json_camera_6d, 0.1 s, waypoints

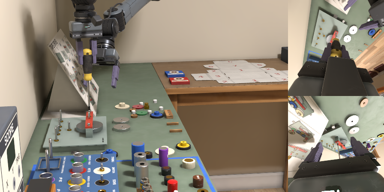R -153 -44 1632, -10 95 -29, 97 4 -22, 90. L -181 -115 1498, 2 96 26, 94 -11 33, 32. Base. Camera 526, -2 -96 -27
{"right": {"position": [-0.153, -0.044, 1.632], "rotation": [0.199, 0.301, 0.932, 0.975, 0.038, -0.220], "gripper": 0.090}, "left": {"position": [-0.181, -0.115, 1.498], "rotation": [-0.345, -0.243, 0.907, 0.939, -0.107, 0.328], "gripper": 0.032}, "base": [0.000, 0.000, 0.000]}

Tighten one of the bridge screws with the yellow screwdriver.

{"right": {"position": [-0.153, -0.044, 1.633], "rotation": [0.197, 0.312, 0.929, 0.975, 0.040, -0.220], "gripper": 0.090}, "left": {"position": [-0.181, -0.116, 1.499], "rotation": [-0.757, -0.159, 0.634, 0.653, -0.215, 0.726], "gripper": 0.000}, "base": [0.000, 0.000, 0.000]}
